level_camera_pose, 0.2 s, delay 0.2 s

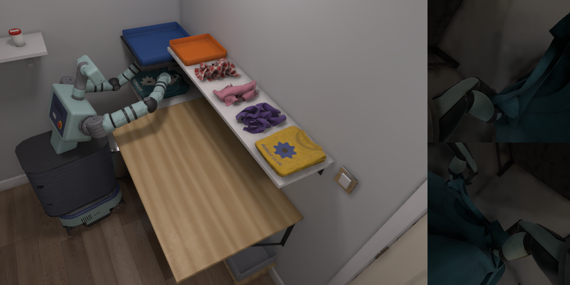R -171 1256 1777, 20 92 33, 49 -39 78, 0, tips 19 37 103, 13 51 105, 3 45 104. L -274 1259 1952, 23 95 19, -75 30 -59, 2, tips 7 -31 104, 18 -43 106, 5 -47 106. Base. Camera 1330, 5 72 69, 100 -7 0
R457814694520592533549461578000t500500500i500500500m500500500 L432815738523595519425530441002t500500500i500500500m500500500 B500500500

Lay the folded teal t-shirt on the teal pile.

R461818697518594527552467579000t498523487i503480491m501493496 L435818740519597515424524440000t509472487i497521489m499511494
